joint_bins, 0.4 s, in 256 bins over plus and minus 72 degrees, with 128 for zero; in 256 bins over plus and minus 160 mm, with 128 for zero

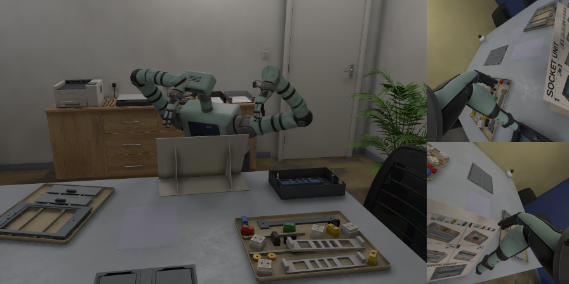R joints 158 50 -92 104 -109 99 -125, 487 4 310, 0 0 -100, 100 0 0, 81, tips 13 -10 103, 18 89 104, 3 90 105. L joints -14 103 93 110 156 -136 85, 381 386 358, 0 0 -100, -100 0 0, 81, tips 13 10 103, 18 -89 104, 3 -90 105. Torso joints 88. Base. Camera 1846 857 742, -86 -41 -31, -43 90 0

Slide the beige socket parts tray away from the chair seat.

128 128 128 128 128 128 128 255 128 128 128 128 128 128 128 128 128 128 128 128 128 128 128 128 255 128 128 128 128 128 128 128 128 128 128 102 196 105
